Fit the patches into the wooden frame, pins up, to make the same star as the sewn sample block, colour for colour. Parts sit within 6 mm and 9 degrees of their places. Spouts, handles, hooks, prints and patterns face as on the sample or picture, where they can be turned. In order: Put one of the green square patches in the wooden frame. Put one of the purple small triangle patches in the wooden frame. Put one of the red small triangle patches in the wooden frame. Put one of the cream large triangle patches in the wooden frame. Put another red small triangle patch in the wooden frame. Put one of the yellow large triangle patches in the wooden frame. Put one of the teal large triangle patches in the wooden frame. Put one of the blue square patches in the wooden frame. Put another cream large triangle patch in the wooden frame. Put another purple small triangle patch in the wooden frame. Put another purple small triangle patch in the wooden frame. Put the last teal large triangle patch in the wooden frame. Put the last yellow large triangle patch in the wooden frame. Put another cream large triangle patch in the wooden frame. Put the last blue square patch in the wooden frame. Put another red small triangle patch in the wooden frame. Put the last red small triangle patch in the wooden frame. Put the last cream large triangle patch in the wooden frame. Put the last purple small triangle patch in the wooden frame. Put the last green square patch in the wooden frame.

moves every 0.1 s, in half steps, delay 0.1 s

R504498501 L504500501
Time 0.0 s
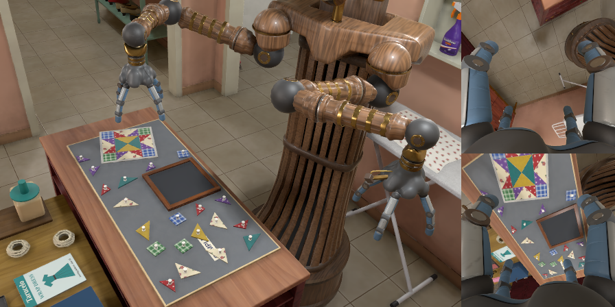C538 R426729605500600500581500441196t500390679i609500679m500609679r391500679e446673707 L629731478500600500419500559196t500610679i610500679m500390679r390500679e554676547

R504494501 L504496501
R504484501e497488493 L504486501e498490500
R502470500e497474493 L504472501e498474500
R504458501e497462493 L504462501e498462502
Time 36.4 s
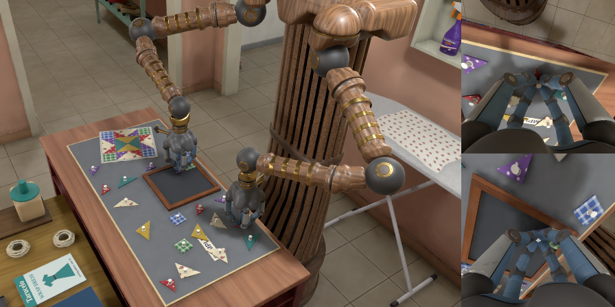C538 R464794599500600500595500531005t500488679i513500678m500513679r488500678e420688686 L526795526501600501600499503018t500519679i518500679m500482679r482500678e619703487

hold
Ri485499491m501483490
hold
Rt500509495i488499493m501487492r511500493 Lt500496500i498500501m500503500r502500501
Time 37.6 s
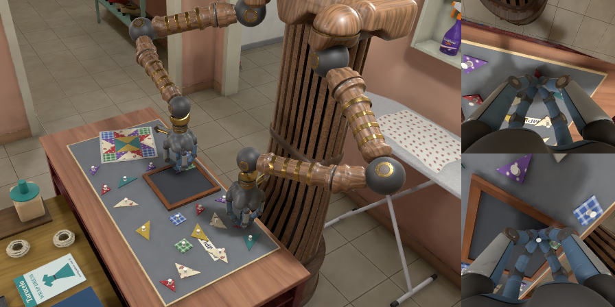C538 R464793599500600500595500531012t500485679i516500678m500516678r485500678e420688686 L526795526501600501600499503007t500513679i513500679m500486679r486500679e619703487

Rr499500501 Lt500489494i484500490m500516490r516500490
R502498502r499500501 L502496502m500516491
R502490502 L502488502
R501478504 L500478502e495486493
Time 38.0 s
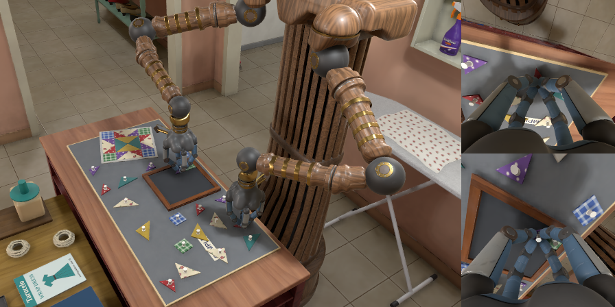C538 R464793599500600500595500531017t500482679i518500679m500518679r482500679e420688686 L526795526501600501600499503005t500512678i512500678m500487678r487500678e619703487

R499464504 L500464502e493478491
R499456504 L499456506498502500500
R497462510 L491462517500512500500
R491472519e495478517 L479472529500524500500
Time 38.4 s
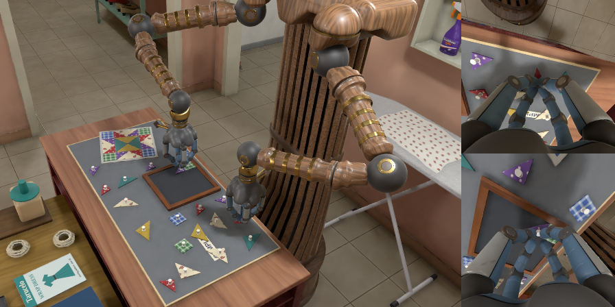C538 R464787599500600500595500531017t500482679i518500679m500518679r482500679e419683687 L526788526501600500600499502005t500512678i512500678m500487679r487500678e619699485

R481484531e495476530 L466486549500546500500
R475494543 L451496569500564500500
R469496554 L438498586500578500500
R465496559 L431498595500586500500
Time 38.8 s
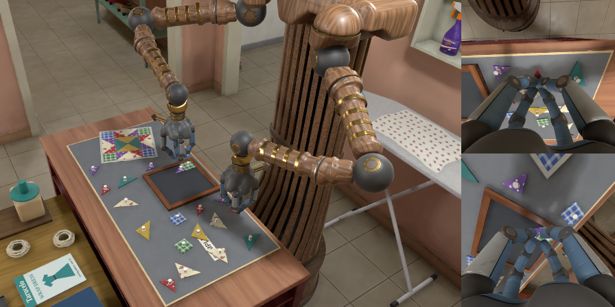C538 R460783605500600500595500531017t500482679i518500679m500518679r482500679e418679694 L518785536501600500595499470005t500512678i512500678m500487679r487500678e604696481

R464496561 L431498597500590500500e340480500
R467496560 L432498597500592502500e342478512
R467496560 L432498599502592502500e346480527
R467496560 L431498597502590500500
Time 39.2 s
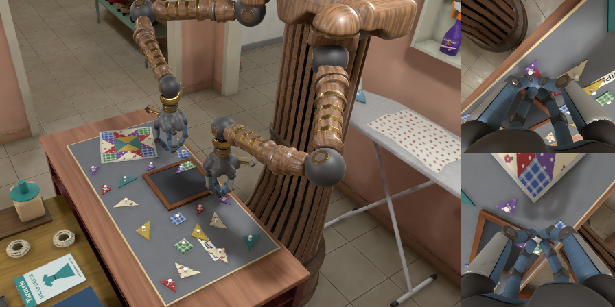C538 R452782617500600500595500531017t500482679i518500679m500518679r482500679e419675709 L503785557501600499555499416005t500512678i512500678m500487679r487500678e570692481

R467496560 L431498595500590500500
R465496557 L433498595500590502500
R465496557 L435498593502588502500
R469496554e515476549 L438498588502584500500
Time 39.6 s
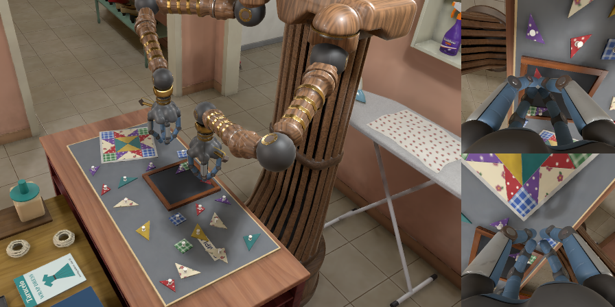C538 R444781630500600500595500531017t500482679i518500679m500518679r482500679e422670724 L487785578501600499488499401005t500512678i512500678m500487679r487500678e537688492

R475496543 L448498573502570500500
R483496532 L461498555502552502500e438484547
R491498519 L479498529502532502500
R497498508 L492498511502516502500
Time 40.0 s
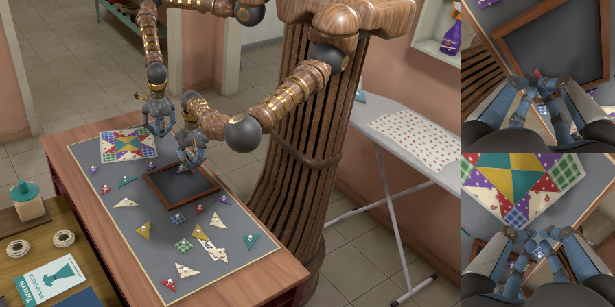C538 R438781640501600500595500531017t500482679i518500679m500518679r482500679e425666733 L475785595501600499439500421005t500512678i512500678m500487679r487500678e517684505

R502498500 L500500502
hold
hold
L504498501
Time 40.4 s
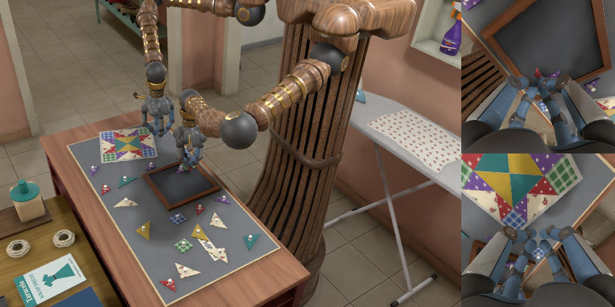C538 R437781641500600500595500531017t500482679i518500679m500518679r482500679e426666735 L473785596500600499433500426005t500512678i512500678m500487679r487500678e515683506

hold
hold
L505498497
R505496497
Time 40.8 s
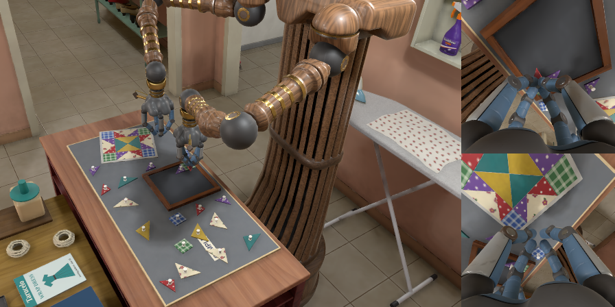C538 R437781642500600500595500531017t500482679i518500679m500518679r482500679e426666735 L473785596500600499433499425005t500512678i512500678m500487679r487500678e515683506

L505500497
L504500499
hold
hold
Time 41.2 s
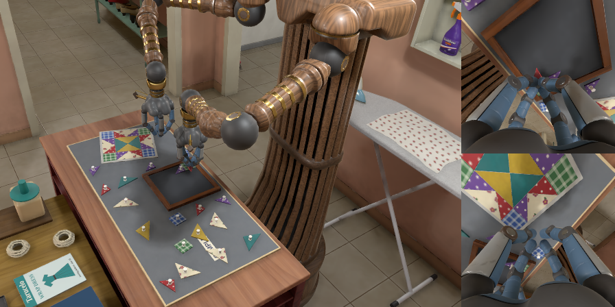C538 R437781641500600500595500531017t500482679i518500679m500518679r482500679e425666734 L474785596500600500433500425005t500512678i512500678m500487679r487500678e516683506

L502506500
L502516500
L504524499
L504528499
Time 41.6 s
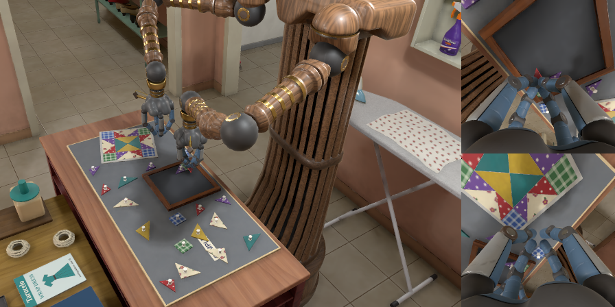C538 R437781641500600500595500531017t500482679i518500679m500518679r482500679e425666734 L474787596500600500433500425005t500512678i512500678m500487679r487500678e516684506

L502524498
L502518500
L502512500
L502508500
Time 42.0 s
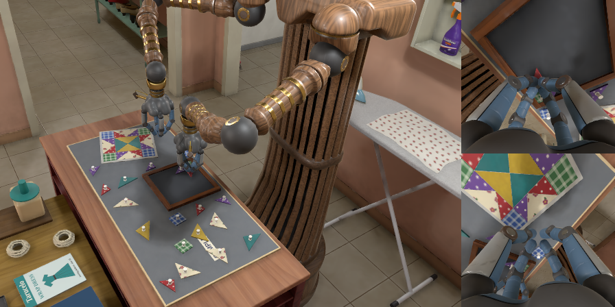C538 R437781641500600500595500531017t500482679i518500679m500518679r482500679e425666734 L474792596500600500433500425005t500512678i512500678m500487679r487500678e516688507

L504504501
L504502503
hold
L502498502
